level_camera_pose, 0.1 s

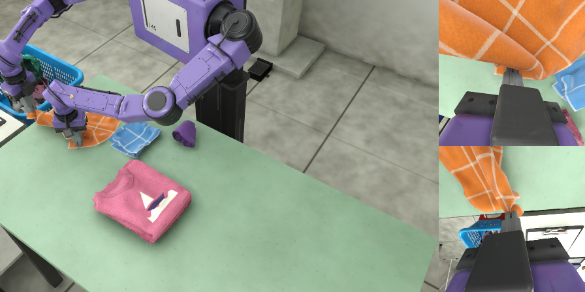R -630 938 972, 0 100 0, -47 0 -88, 2. L -476 1021 893, 0 100 0, 99 0 11, 2. Base. Camera 1835, 0 76 65, 100 0 0
R342734493500600500453500412002 L381755473500600500599500511002 B500500500

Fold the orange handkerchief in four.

R342734493500600500453500412000 L381756473501600500599499511001
